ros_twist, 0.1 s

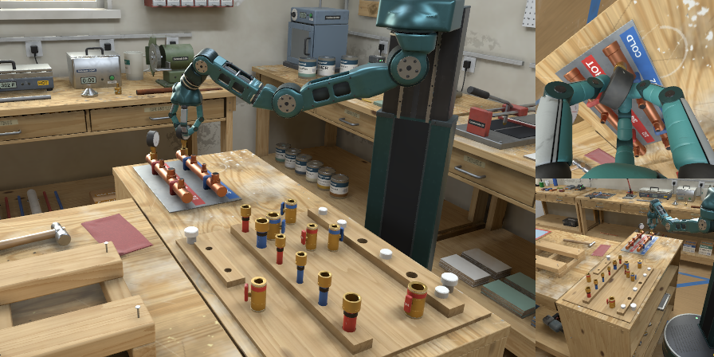R 275 -614 121, 0 -5 -100, 5 100 -5, 12, tips 0 -29 152, 7 4 147, -6 4 148. Base. Camera 1513 369 594, -81 -45 -37, -49 87 3

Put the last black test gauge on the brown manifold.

twist: {linear: {x: -0.001, y: 0.002, z: -0.028}, angular: {x: 0.00, y: 0.00, z: 0.00}}
gripper: {position: 0.012}
thumb: {thumb_x: 0.000, thumb_y: 0.000, thumb_z: 0.000}
index: {index_x: 0.000, index_y: 0.000, index_z: 0.000}
middle: {middle_x: 0.000, middle_y: 0.000, middle_z: 0.000}
cmd_vel: {linear: {x: 0.000, y: 0.000}, angular: {z: 0.00}}
